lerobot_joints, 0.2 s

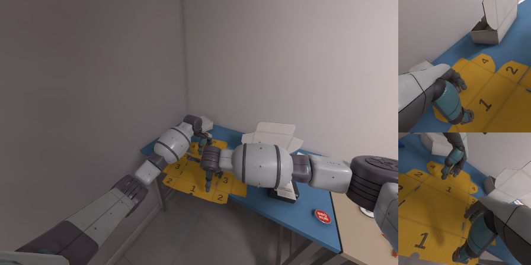R joints 89 22 -98 106 46 -89 106, 615 73 941, -13 3 -99, 95 -28 -13, 96, tips 21 0 154, 29 116 155, 6 116 155. L joints 58 20 -29 73 38 -79 -3, 848 175 940, -13 6 -99, -90 41 14, 61, tips 22 -17 153, 30 -98 155, 6 -99 154. Torso joints 547. Base. Head 15 33. Camera 143 23 1547, 81 22 -54, 26 -97 0
{"right_j1.pos": 89.3, "right_j2.pos": 21.6, "right_j3.pos": -98.4, "right_j4.pos": 106.3, "right_j5.pos": 46.3, "right_j6.pos": -88.6, "right_j7.pos": 105.7, "right_grip.pos": 80, "right_thumb_x.pos": 21.5, "right_thumb_y.pos": 0.1, "right_thumb_z.pos": 153.6, "right_index_x.pos": 29.4, "right_index_y.pos": 116.3, "right_index_z.pos": 154.9, "right_middle_x.pos": 6.2, "right_middle_y.pos": 115.7, "right_middle_z.pos": 155.0, "left_j1.pos": 58.1, "left_j2.pos": 20.3, "left_j3.pos": -29.0, "left_j4.pos": 73.4, "left_j5.pos": 38.0, "left_j6.pos": -79.1, "left_j7.pos": -3.5, "left_grip.pos": 51, "left_thumb_x.pos": 21.7, "left_thumb_y.pos": -17.2, "left_thumb_z.pos": 153.3, "left_index_x.pos": 30.2, "left_index_y.pos": -97.7, "left_index_z.pos": 154.6, "left_middle_x.pos": 6.0, "left_middle_y.pos": -98.8, "left_middle_z.pos": 154.4, "t1.pos": 546.9, "forward.pos": 0.0, "left.pos": 0.0, "turn_left.pos": 0.0, "pan.pos": 14.9, "tilt.pos": 32.9}

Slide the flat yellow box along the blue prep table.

{"right_j1.pos": 89.5, "right_j2.pos": 23.5, "right_j3.pos": -98.6, "right_j4.pos": 105.9, "right_j5.pos": 46.1, "right_j6.pos": -86.0, "right_j7.pos": 102.3, "right_grip.pos": 80, "right_thumb_x.pos": 21.5, "right_thumb_y.pos": -0.6, "right_thumb_z.pos": 153.8, "right_index_x.pos": 29.4, "right_index_y.pos": 116.3, "right_index_z.pos": 154.9, "right_middle_x.pos": 6.2, "right_middle_y.pos": 115.0, "right_middle_z.pos": 154.9, "left_j1.pos": 57.6, "left_j2.pos": 21.5, "left_j3.pos": -28.1, "left_j4.pos": 73.2, "left_j5.pos": 37.9, "left_j6.pos": -78.7, "left_j7.pos": -3.0, "left_grip.pos": 51, "left_thumb_x.pos": 21.7, "left_thumb_y.pos": -17.3, "left_thumb_z.pos": 153.3, "left_index_x.pos": 30.5, "left_index_y.pos": -97.2, "left_index_z.pos": 154.9, "left_middle_x.pos": 6.0, "left_middle_y.pos": -98.9, "left_middle_z.pos": 154.3, "t1.pos": 546.9, "forward.pos": 0.1, "left.pos": -0.1, "turn_left.pos": 0.0, "pan.pos": 14.9, "tilt.pos": 32.9}
